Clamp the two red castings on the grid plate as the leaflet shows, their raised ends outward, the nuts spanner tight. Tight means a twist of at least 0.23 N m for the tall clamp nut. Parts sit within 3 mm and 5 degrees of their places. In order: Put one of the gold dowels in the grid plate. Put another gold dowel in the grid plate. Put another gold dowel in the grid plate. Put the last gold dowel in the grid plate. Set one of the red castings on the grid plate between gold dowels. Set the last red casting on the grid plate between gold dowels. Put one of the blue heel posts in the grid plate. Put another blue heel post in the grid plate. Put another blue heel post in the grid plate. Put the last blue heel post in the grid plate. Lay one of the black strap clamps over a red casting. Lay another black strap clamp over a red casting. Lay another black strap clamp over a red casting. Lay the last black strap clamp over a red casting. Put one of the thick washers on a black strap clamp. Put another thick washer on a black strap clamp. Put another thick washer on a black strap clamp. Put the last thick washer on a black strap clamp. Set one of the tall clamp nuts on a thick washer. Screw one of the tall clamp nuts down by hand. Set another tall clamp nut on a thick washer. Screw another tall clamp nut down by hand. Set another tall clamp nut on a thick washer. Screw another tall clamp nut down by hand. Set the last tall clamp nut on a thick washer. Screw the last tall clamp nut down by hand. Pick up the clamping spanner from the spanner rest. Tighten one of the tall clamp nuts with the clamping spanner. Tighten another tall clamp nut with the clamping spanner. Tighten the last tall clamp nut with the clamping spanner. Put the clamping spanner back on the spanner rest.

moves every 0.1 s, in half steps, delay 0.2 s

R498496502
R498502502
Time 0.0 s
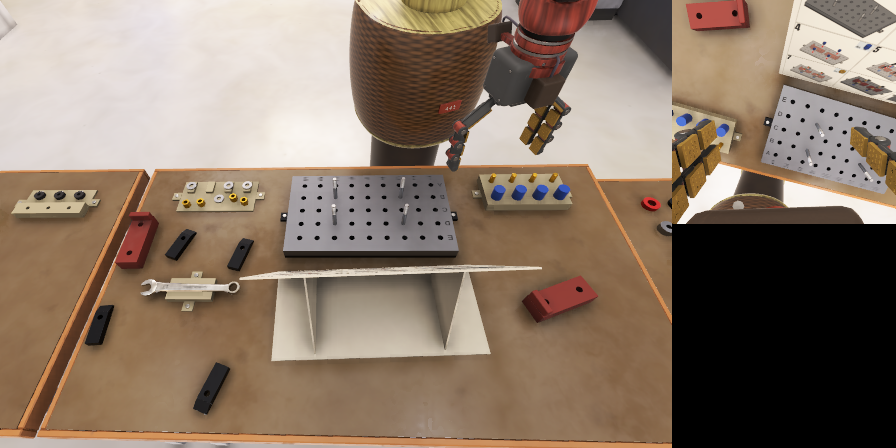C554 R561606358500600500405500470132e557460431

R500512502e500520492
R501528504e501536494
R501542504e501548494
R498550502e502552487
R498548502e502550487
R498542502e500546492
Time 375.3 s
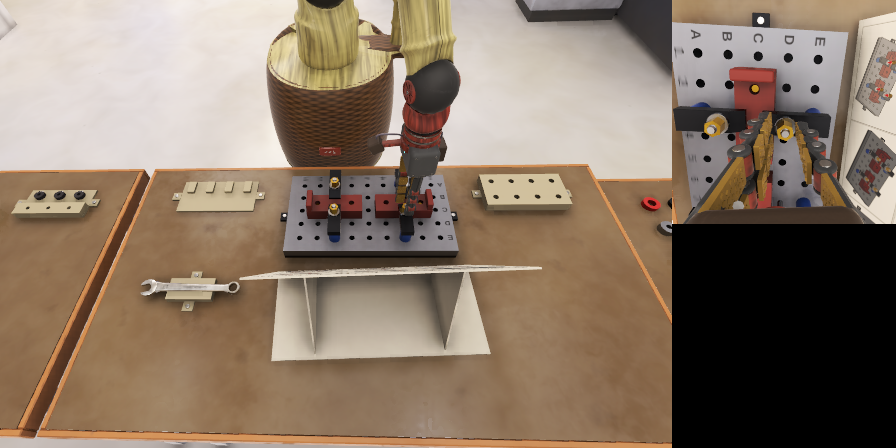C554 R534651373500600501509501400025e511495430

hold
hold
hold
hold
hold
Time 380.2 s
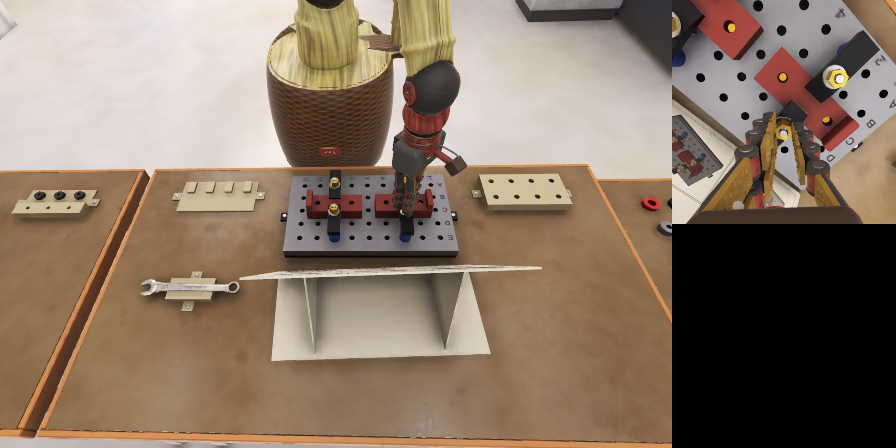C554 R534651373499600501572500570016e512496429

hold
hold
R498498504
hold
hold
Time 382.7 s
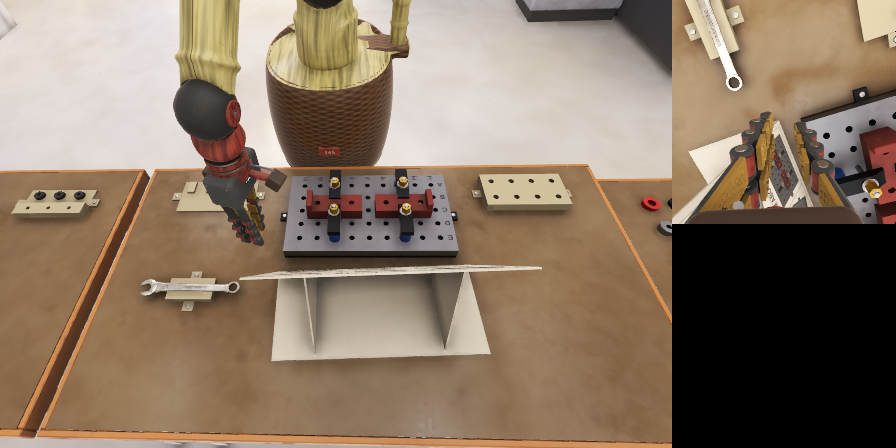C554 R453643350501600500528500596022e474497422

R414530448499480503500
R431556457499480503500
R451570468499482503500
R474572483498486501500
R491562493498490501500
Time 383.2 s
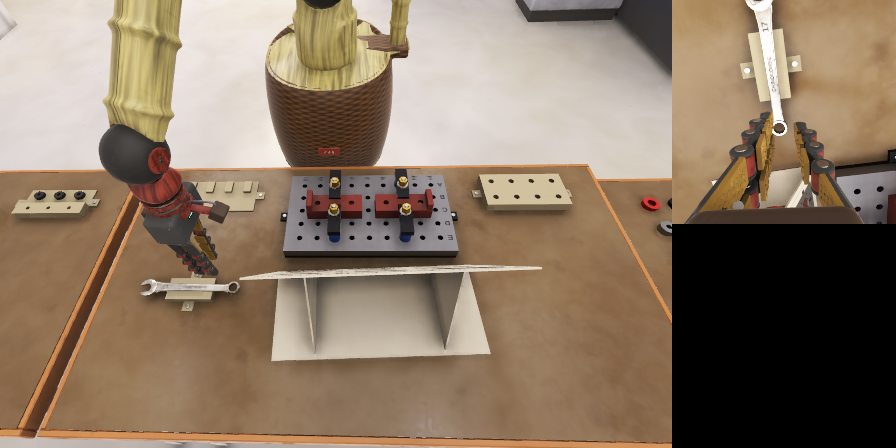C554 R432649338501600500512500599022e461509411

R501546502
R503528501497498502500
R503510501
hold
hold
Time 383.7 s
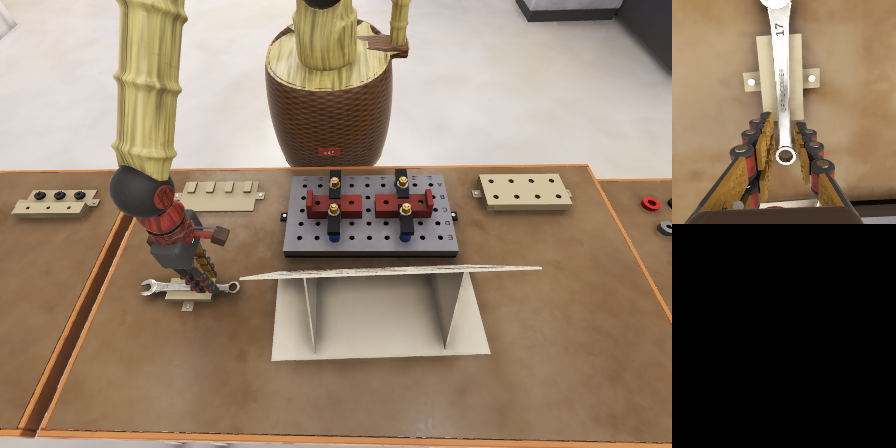C554 R428665335501600500505500600022e457519404

hold
hold
R504498502
R507498500
hold
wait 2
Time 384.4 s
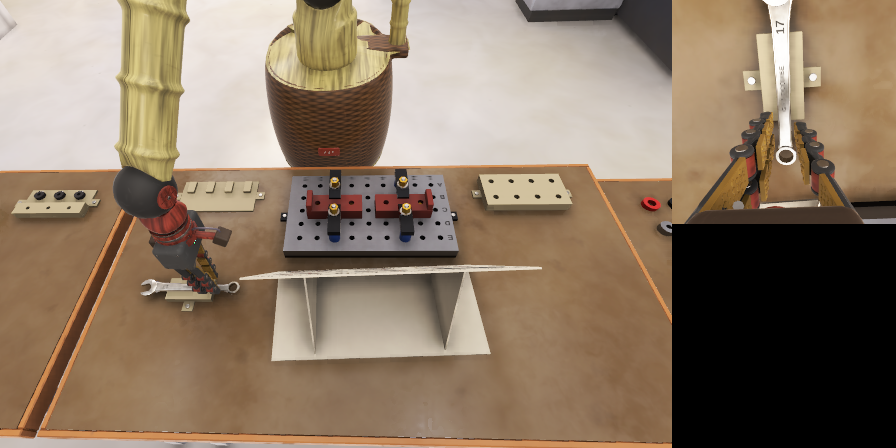C554 R429665335500600499505501600022e457519404

R502510503501500502500
R503522505503500501500
R503528505
R502520503
R501510502
R502500503
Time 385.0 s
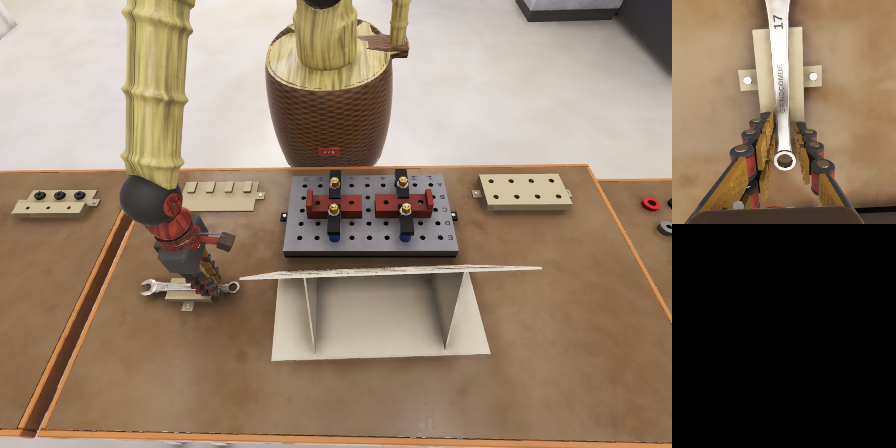C554 R429669335500600501505499600022e457522402

hold
hold
R501500502500500500478
hold
hold
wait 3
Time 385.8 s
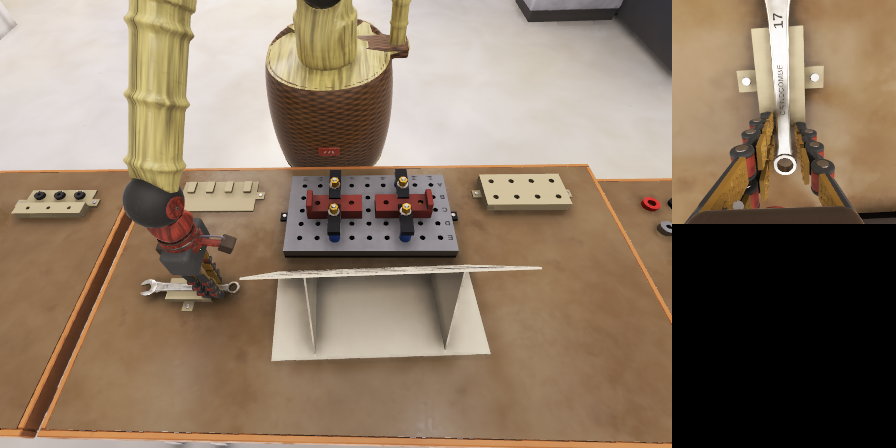C554 R429670335500600500505500600022e457523402

hold
hold
hold
hold
hold
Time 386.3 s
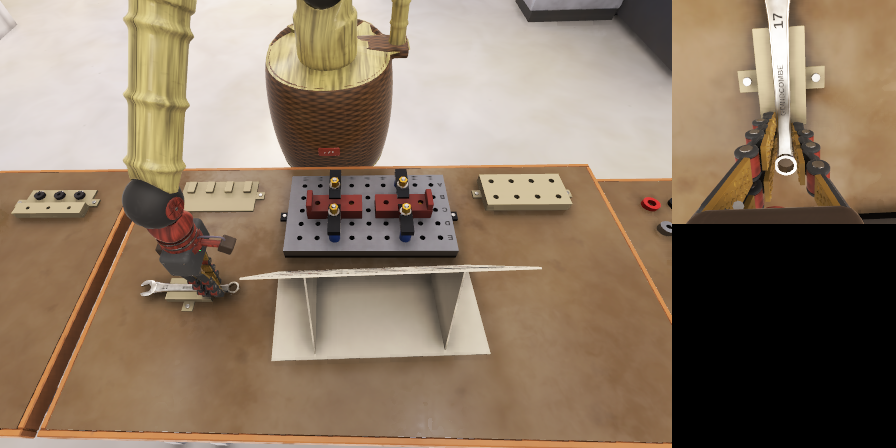C554 R429670335500600500504500600016e457523402

hold
hold
hold
R505480513500494500500
R509460527500484500500
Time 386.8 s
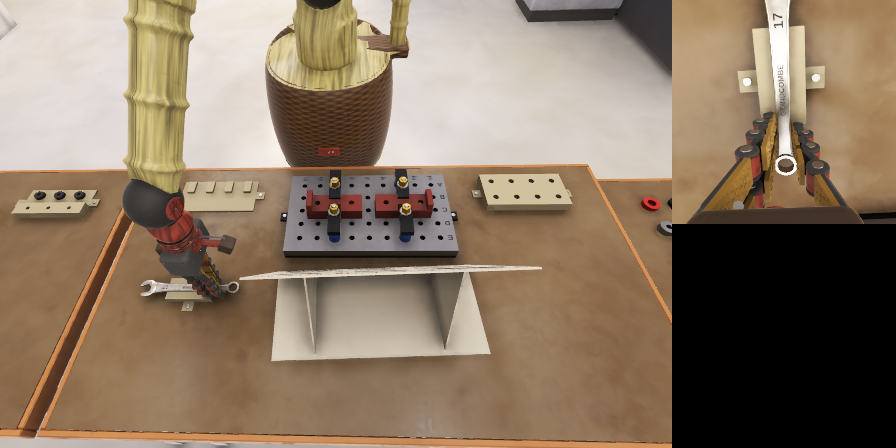C554 R429670335500600500504500600015e457523402

R517446553500460500500
R526450580502436499500
R533460596503424498500
R537468599503420498500
R542472599505418497500
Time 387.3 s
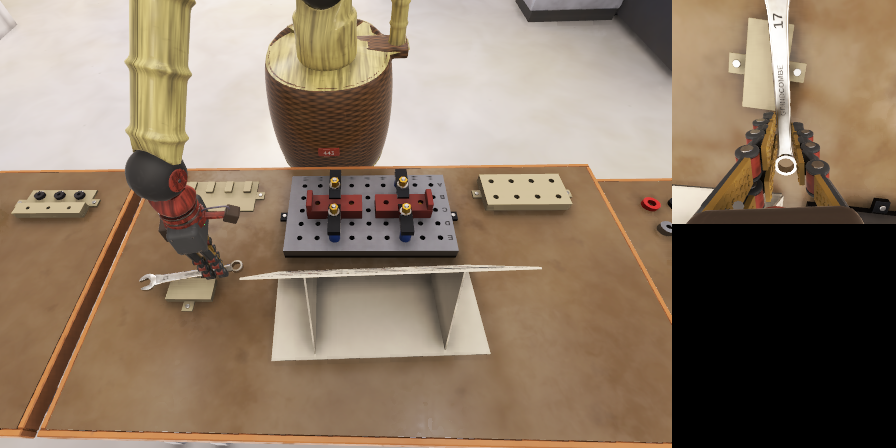C554 R432663345501600500478500598015e459513410

R543474598505418497500
R547472595503418498500
R551472595503418498500
R556472592502418496500
R560472590502418496500
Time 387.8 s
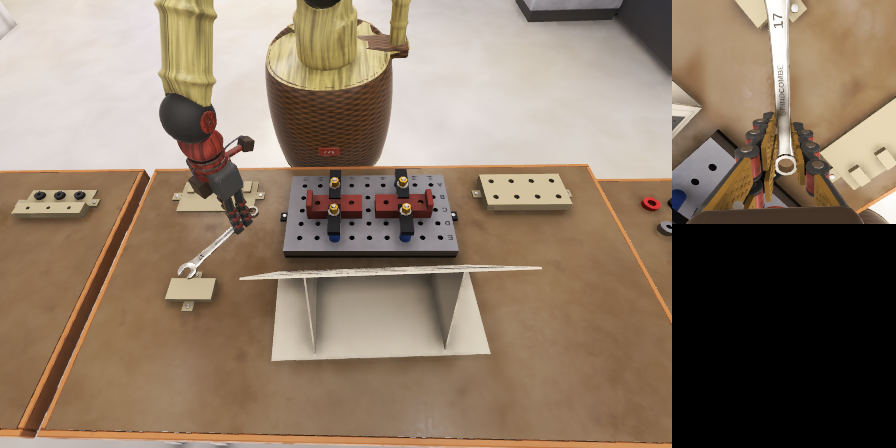C554 R442656370502600503419500559015e465500425

R566474584501418495500
R571472581503420494500
R577474576503420494500
R580474569501418495500
R587480561500418493500
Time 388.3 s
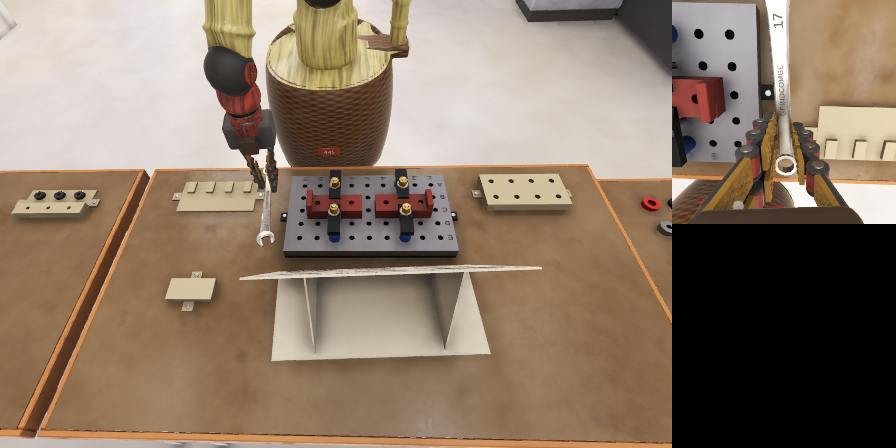C554 R458649392502600505401503490015e475490440

R592484555501420490500
R598490545501420490500
R603492533499418491500
R605494522499418491500
R608494513500418488500
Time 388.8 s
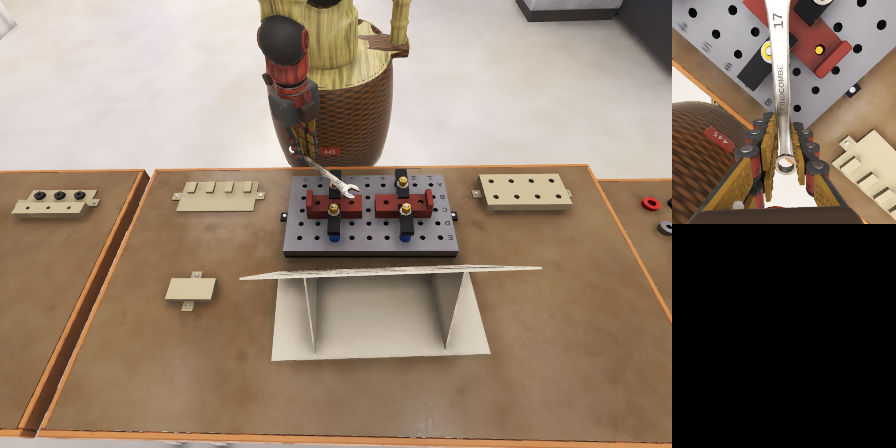C554 R480645407503600507433507427015e486484452

R608494502499420487500
R607494493499420487500
R605492485499420487500
R603492479499420487500
R602492473499420487500
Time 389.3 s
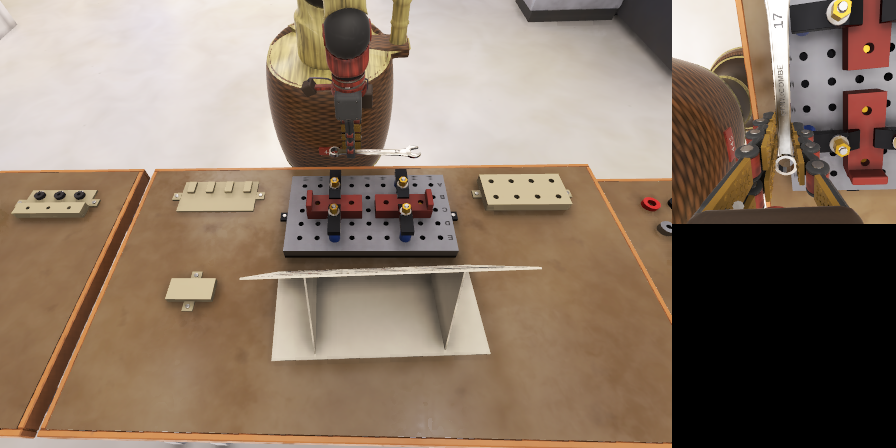C554 R507645410503600509499509400015e496484454

R597494468499424487500
R584500469497434488500
R569504471497444488500
R551506480499460491500
R533504485499474494500
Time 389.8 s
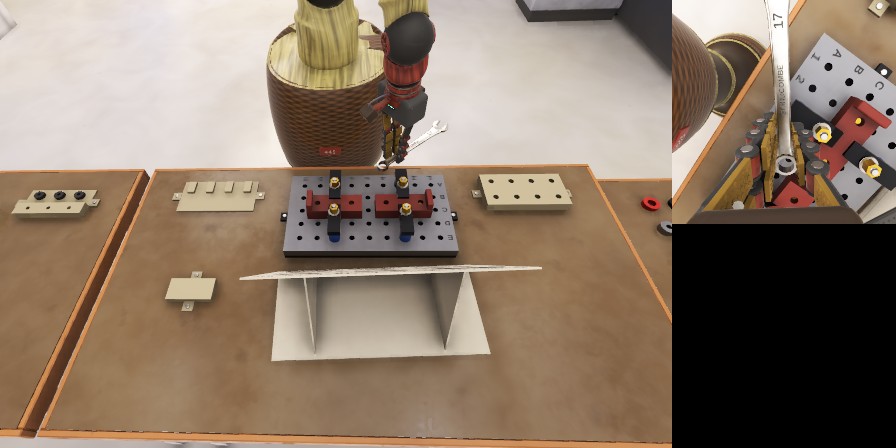C554 R532644403504599511562506422015e506487448

R517502493500486496500
hold
hold
R498496501
hold
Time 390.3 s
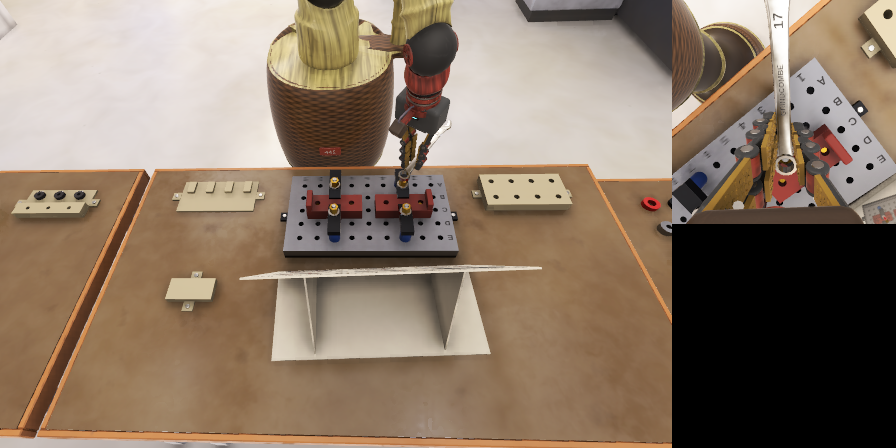C554 R540646400506599512578503438015e510490444

hold
R497496502
hold
R495496503
R497496502
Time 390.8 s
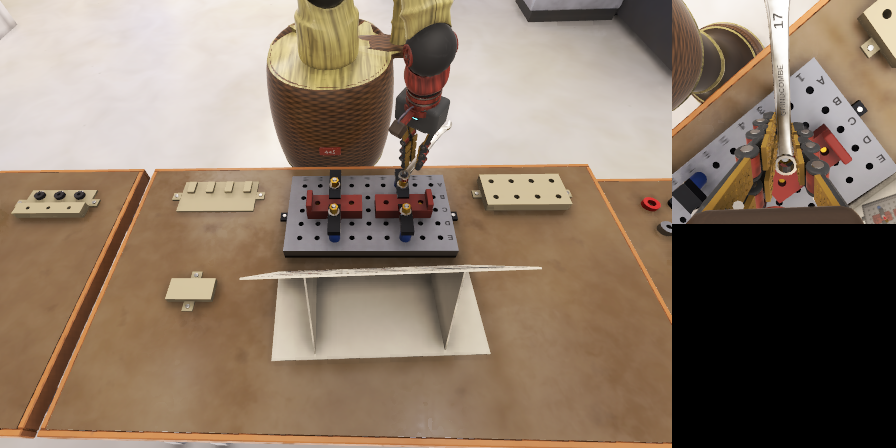C554 R540646400506599512578503438015e510490444

hold
hold
R498502501
R497508499
R497508499
R498504501499502498500
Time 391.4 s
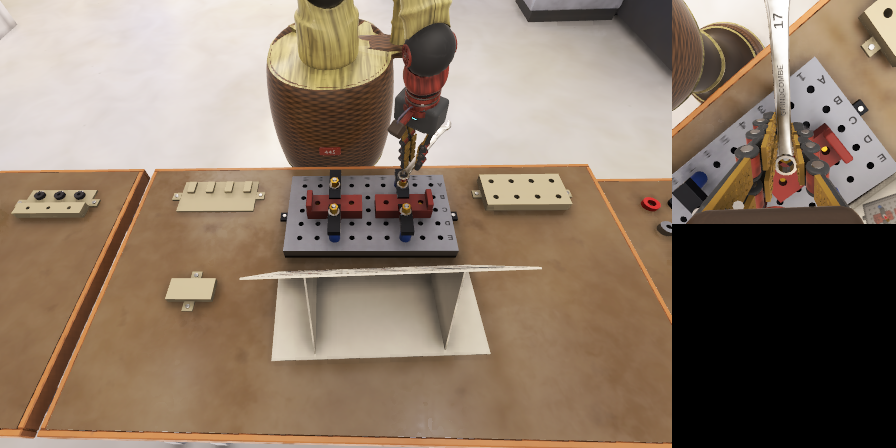C554 R540646400506599512578503438015e510490444

R501500506
R503500510
R503500510
R501500506502500499500
R501504506497500502500
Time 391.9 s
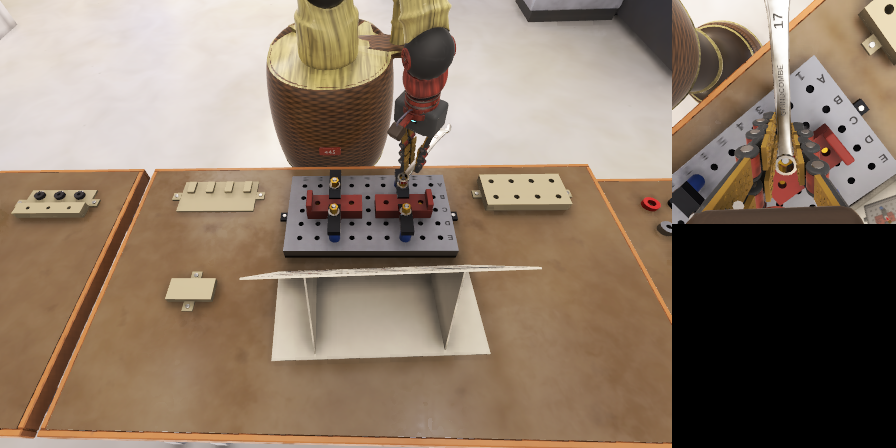C554 R540648400506599511578502437015e510490443

R500506507491500508500
R499508505487498510500
R499508503491500508500
R500502500493500504500
hold
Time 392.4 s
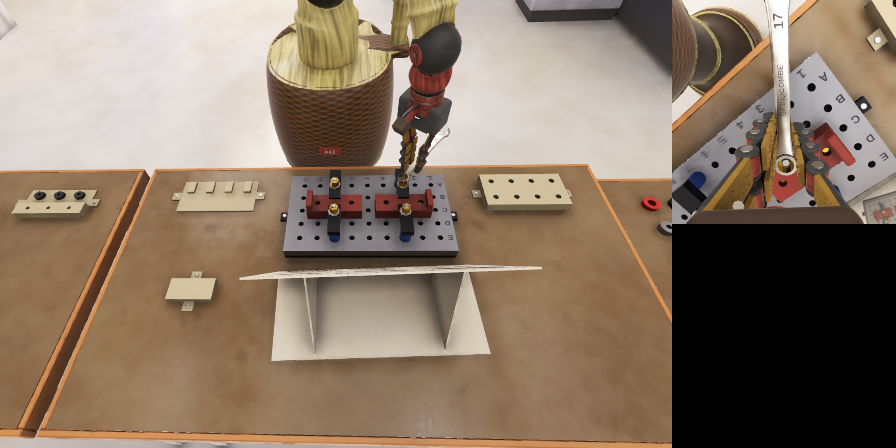C554 R540650401501600504578502437015e512490445

hold
hold
R497498499
R499500498500502500500
R502500496500516500500
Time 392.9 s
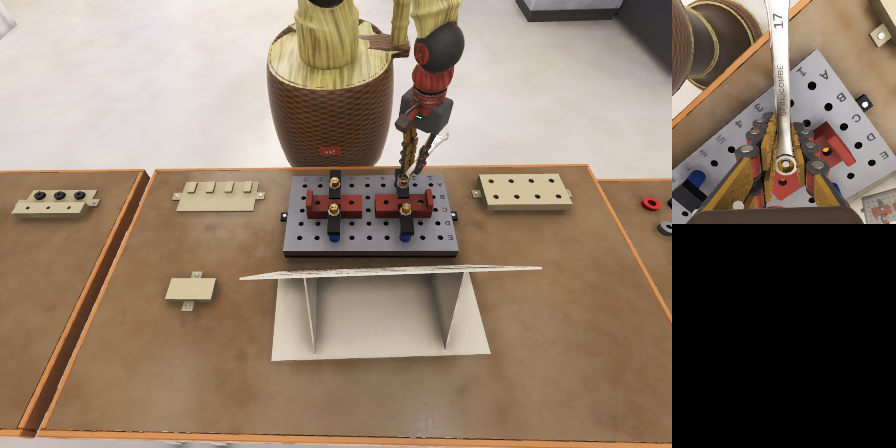C554 R541650401499600502578502437015e513490445

R505498493500530500500
R507496489499540498500
R507496489499542498500
R506496487499542498500
R505496488499542498500
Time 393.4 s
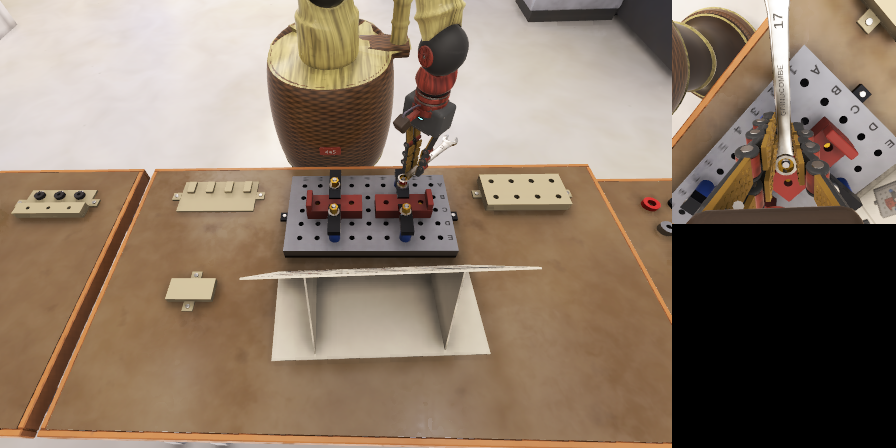C554 R542651400498600502568503427015e514491444

R504496486499542498500
R504496486497542499500
R504496486497544499500
R501496486497544499500
R501496486497544499500
